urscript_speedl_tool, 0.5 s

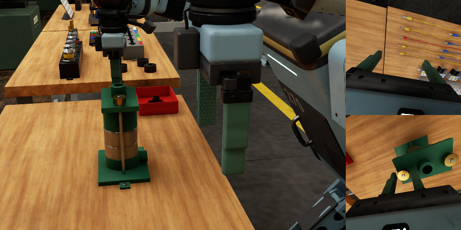R -138 309 1013, 0 100 -1, 4 -1 -100, 37. L 46 189 419, 0 100 0, 13 0 -99, 110. Base. Camera 516, 0 37 93, 100 1 0

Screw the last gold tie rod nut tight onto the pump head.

speedl(in_tool([0.000, 0.000, 0.001, -0.01, 0.00, -0.24]), a=5) # right
rq_move(199) # right
speedl(in_tool([0.000, 0.000, 0.000, 0.00, 0.00, 0.00]), a=5) # left
rq_move(0) # left
set_base([0.000, 0.000, 0.000])
